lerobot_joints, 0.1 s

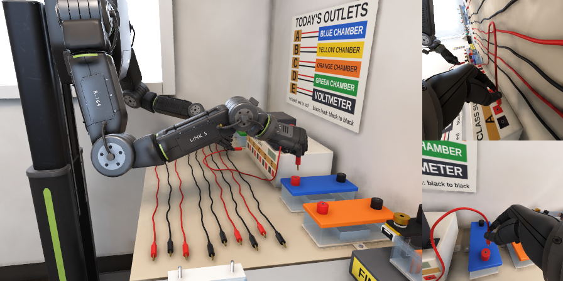R joints 4 12 6 108 18 -54 37, 563 -259 158, 44 42 -79, 84 -50 20, 0, tips 16 33 104, 14 49 106, 5 37 56, -8 35 49, -18 34 45. L joints 3 35 -32 99 67 -28 -109, 483 130 41, 80 -8 -60, 12 99 2, 0, tips 17 -32 104, 14 -48 105, 5 -37 57, -8 -34 50, -18 -34 46. Torso joints 820. Base. Camera 234 -935 410, 15 94 -30, 99 -15 0
{"right_j1.pos": 3.9, "right_j2.pos": 12.4, "right_j3.pos": 6.1, "right_j4.pos": 108.2, "right_j5.pos": 17.7, "right_j6.pos": -53.7, "right_j7.pos": 37.1, "right_grip.pos": 0, "right_thumb_x.pos": 16.0, "right_thumb_y.pos": 33.5, "right_thumb_z.pos": 104.2, "right_index_x.pos": 14.2, "right_index_y.pos": 49.4, "right_index_z.pos": 105.8, "right_middle_x.pos": 5.3, "right_middle_y.pos": 36.8, "right_middle_z.pos": 55.7, "right_ring_x.pos": -8.3, "right_ring_y.pos": 34.7, "right_ring_z.pos": 49.4, "right_little_x.pos": -18.3, "right_little_y.pos": 34.0, "right_little_z.pos": 45.5, "left_j1.pos": 3.0, "left_j2.pos": 35.3, "left_j3.pos": -31.9, "left_j4.pos": 99.0, "left_j5.pos": 67.1, "left_j6.pos": -27.6, "left_j7.pos": -108.6, "left_grip.pos": 0, "left_thumb_x.pos": 17.4, "left_thumb_y.pos": -32.1, "left_thumb_z.pos": 103.9, "left_index_x.pos": 14.0, "left_index_y.pos": -47.8, "left_index_z.pos": 105.3, "left_middle_x.pos": 5.3, "left_middle_y.pos": -36.6, "left_middle_z.pos": 56.5, "left_ring_x.pos": -8.2, "left_ring_y.pos": -34.4, "left_ring_z.pos": 49.9, "left_little_x.pos": -17.9, "left_little_y.pos": -34.1, "left_little_z.pos": 45.7, "t1.pos": 819.9, "forward.pos": 0.0, "left.pos": 0.0, "turn_left.pos": 0.0}

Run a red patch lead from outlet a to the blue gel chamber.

{"right_j1.pos": 4.0, "right_j2.pos": 12.3, "right_j3.pos": 6.1, "right_j4.pos": 108.2, "right_j5.pos": 17.6, "right_j6.pos": -53.8, "right_j7.pos": 37.1, "right_grip.pos": 0, "right_thumb_x.pos": 16.1, "right_thumb_y.pos": 39.8, "right_thumb_z.pos": 101.8, "right_index_x.pos": 15.0, "right_index_y.pos": 42.1, "right_index_z.pos": 103.5, "right_middle_x.pos": 5.2, "right_middle_y.pos": 36.7, "right_middle_z.pos": 56.4, "right_ring_x.pos": -8.4, "right_ring_y.pos": 34.8, "right_ring_z.pos": 49.2, "right_little_x.pos": -18.0, "right_little_y.pos": 34.0, "right_little_z.pos": 45.7, "left_j1.pos": 2.9, "left_j2.pos": 35.3, "left_j3.pos": -31.8, "left_j4.pos": 99.1, "left_j5.pos": 67.0, "left_j6.pos": -27.7, "left_j7.pos": -108.4, "left_grip.pos": 1, "left_thumb_x.pos": 16.8, "left_thumb_y.pos": -38.1, "left_thumb_z.pos": 101.9, "left_index_x.pos": 15.0, "left_index_y.pos": -40.8, "left_index_z.pos": 103.0, "left_middle_x.pos": 5.3, "left_middle_y.pos": -36.6, "left_middle_z.pos": 56.8, "left_ring_x.pos": -8.3, "left_ring_y.pos": -34.5, "left_ring_z.pos": 49.6, "left_little_x.pos": -17.6, "left_little_y.pos": -34.1, "left_little_z.pos": 45.8, "t1.pos": 819.9, "forward.pos": -0.3, "left.pos": -0.2, "turn_left.pos": 0.0}
